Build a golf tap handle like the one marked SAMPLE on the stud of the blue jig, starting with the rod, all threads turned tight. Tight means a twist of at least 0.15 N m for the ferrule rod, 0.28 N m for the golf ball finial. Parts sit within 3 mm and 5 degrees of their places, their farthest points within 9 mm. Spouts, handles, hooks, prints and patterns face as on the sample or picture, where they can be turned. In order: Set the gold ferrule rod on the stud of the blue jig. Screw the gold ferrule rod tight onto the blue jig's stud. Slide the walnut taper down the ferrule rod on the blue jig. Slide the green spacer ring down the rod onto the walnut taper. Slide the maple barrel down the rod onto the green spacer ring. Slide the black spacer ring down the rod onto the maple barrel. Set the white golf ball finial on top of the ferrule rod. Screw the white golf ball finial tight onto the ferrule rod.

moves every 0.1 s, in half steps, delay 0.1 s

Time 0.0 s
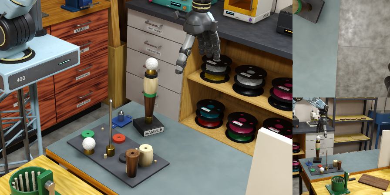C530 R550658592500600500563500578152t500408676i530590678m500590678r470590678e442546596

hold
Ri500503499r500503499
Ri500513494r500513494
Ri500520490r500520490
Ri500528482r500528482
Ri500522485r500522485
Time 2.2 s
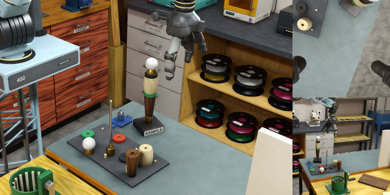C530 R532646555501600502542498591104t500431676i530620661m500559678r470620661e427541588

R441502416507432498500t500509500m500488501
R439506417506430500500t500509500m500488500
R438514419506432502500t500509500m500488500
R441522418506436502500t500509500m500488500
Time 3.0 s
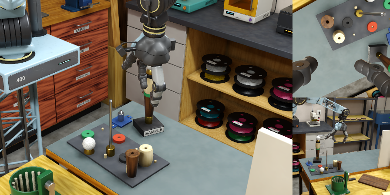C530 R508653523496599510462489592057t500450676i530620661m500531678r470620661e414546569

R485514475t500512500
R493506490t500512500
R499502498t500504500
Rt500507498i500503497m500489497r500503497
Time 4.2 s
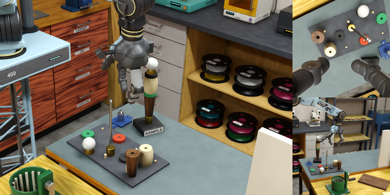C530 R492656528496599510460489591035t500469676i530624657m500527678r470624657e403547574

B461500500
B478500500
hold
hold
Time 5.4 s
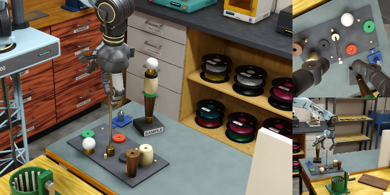C530 R481667538496599510460489591036t500469676i530625657m500528678r470625657e391549583

R499572502
R500568500
R500552500
R500536500
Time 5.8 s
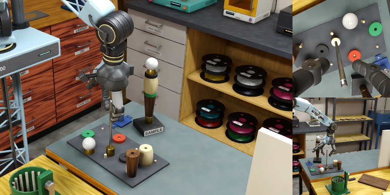C530 R481681539496599510460489591036t500469676i530625657m500528678r470625657e394553578

R498516499
R498506499
hold
hold
Rt500501500m500498500
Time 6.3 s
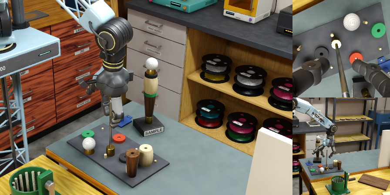C530 R481685539496599510460489591036t500469676i530625657m500528678r470625657e396555576

Rt500504500m500495500
Rm500495500
Rt500504500m500495500
Rt500504500m500495500
Rt500504500m500495500
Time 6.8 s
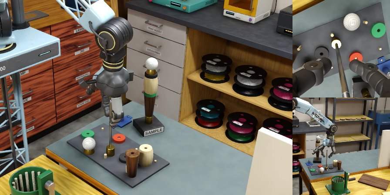C530 R481685539496599510460490591027t500473676i530625657m500523678r470625657e396555576

Rt500504500m500495500
Rt500504500m500495500
Rt500504500m500495500
Rt500504500m500495500
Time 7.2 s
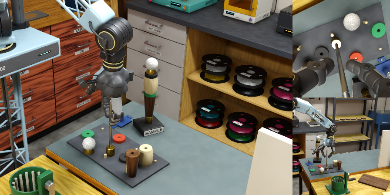C530 R481685539496599510460490591017t500477675i530625657m500517678r470625657e396555576

Rt500504501m500495500
Rt500504501m500495500
Rt500504500m500495500
Rt500506500m500494500
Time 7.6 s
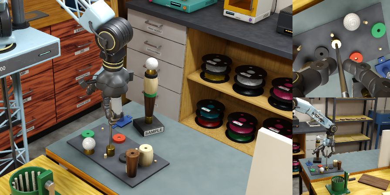C530 R481685539496599510460489591007t500481676i530625657m500512678r470625657e396555576

Rt500501499m500498499
Rt500506498i500497502m500491496r500497502
Rt500511495i500493506m500483491r500493506
Rt500515494i500493506m500478489r500493506
R500498500t500514494i500492506r500492506
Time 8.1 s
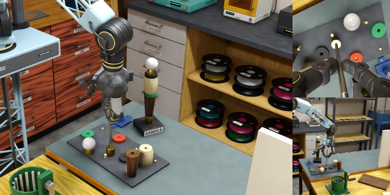C530 R481685539496599510460489591003t500483676i530621660m500509678r470621660e396555576

R500488500t500514494i500492506m500478489r500492506
R500476500i500492506r500492506
R499462502i500492505r500492505
R500456508500498500500i500492505r500492505
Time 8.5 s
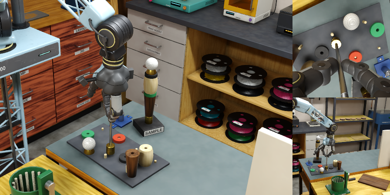C530 R481682539496599510460490591002t500484676i530611667m500509678r470611667e395554577

R503456524500494500500i500492505r500492505
R506464543500488500500i500492505r500492505
R508470565500480500500i500492504r500492504
R508474579500474500500
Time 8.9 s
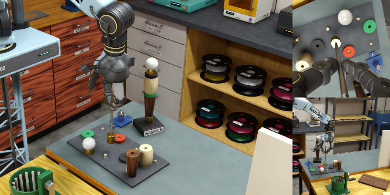C530 R482674545496599509455490589002t500484676i530602673m500509678r470602673e393550581

R509480590499468502500
R508484594499466502500i500496501r500496501
R510490595502466501500
R510492595502468501500
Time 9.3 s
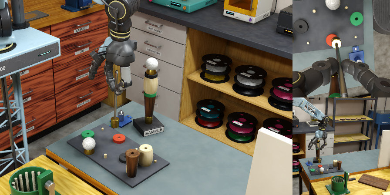C530 R484670563493600507436490577002t500484676i530595676m500509678r470595676e392545589

R510496593502472501500
R511498591500478500500
R507502581500488500500
R505504568
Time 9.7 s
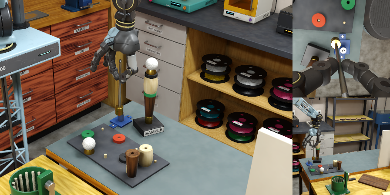C530 R486670581492600506424490564002t500484676i530594676m500509678r470594676e393542595

R505506547
R503506532502500501500
R502504515
hold
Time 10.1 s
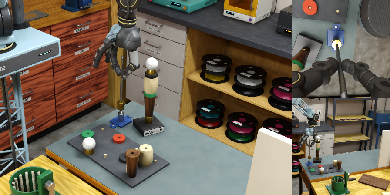C530 R487671591492599506423490563002t500484676i530594676m500509678r470594676e395541599

hold
hold
R499500502
R499504504
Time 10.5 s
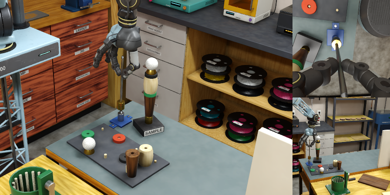C530 R487672591492599506423489563002t500484676i530594676m500509678r470594676e395541599

R500508506
R501510504
R499510502
R498510499
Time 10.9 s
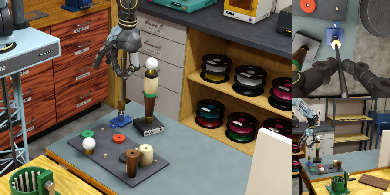C530 R487673592492599507423489563002t500484676i530594676m500509678r470594676e396542598

R498510499
R500510500
R500508500
R500498500
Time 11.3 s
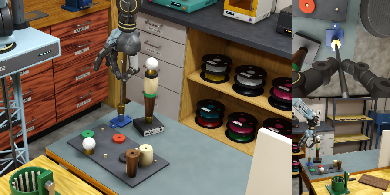C530 R487676591492599507423489563002t500484675i530594676m500509678r470594676e396542597

hold
hold
hold
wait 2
R501498502499520498500
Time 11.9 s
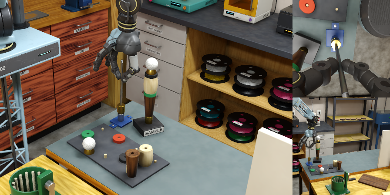C530 R487675591492599507423489563002t500484675i530594676m500509678r470594676e396542597

R499498502497542495500
R499498504493564494500
R501498504493576496500
R501498504493584496500
